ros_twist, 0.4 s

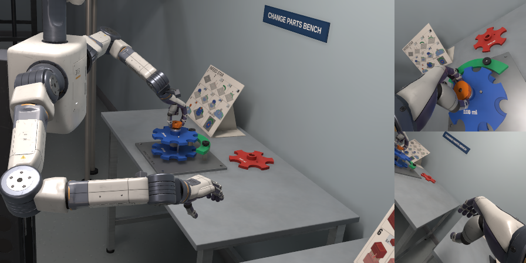R 559 -320 213, 31 40 -86, 53 68 50, 56, tips 15 11 125, 21 82 126, 4 82 125, -12 83 122, -27 85 109. L 421 460 161, 0 0 -100, -68 -73 0, 46, tips 15 -16 125, 24 -76 126, 6 -77 126, -10 -40 65, -22 -39 59. Base. Camera 548 -1542 887, -2 94 -35, 100 5 8

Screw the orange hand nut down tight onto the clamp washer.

right_twist: {linear: {x: 0.000, y: 0.000, z: 0.000}, angular: {x: 0.00, y: 0.00, z: 0.00}}
right_gripper: {position: 0.056}
right_thumb: {thumb_x: 0.000, thumb_y: 0.000, thumb_z: 0.000}
right_index: {index_x: 0.000, index_y: 0.000, index_z: 0.000}
right_middle: {middle_x: 0.000, middle_y: 0.000, middle_z: 0.000}
right_ring: {ring_x: 0.000, ring_y: 0.000, ring_z: 0.000}
right_little: {little_x: 0.000, little_y: 0.000, little_z: 0.000}
left_twist: {linear: {x: 0.002, y: -0.003, z: -0.001}, angular: {x: -0.01, y: 0.00, z: -0.79}}
left_gripper: {position: 0.029}
left_thumb: {thumb_x: 0.000, thumb_y: -0.022, thumb_z: -0.005}
left_index: {index_x: -0.001, index_y: 0.017, index_z: -0.003}
left_middle: {middle_x: 0.000, middle_y: 0.012, middle_z: -0.004}
left_ring: {ring_x: 0.000, ring_y: 0.000, ring_z: -0.007}
left_little: {little_x: 0.002, little_y: -0.002, little_z: -0.007}
cmd_vel: {linear: {x: 0.000, y: 0.000}, angular: {z: 0.000}}
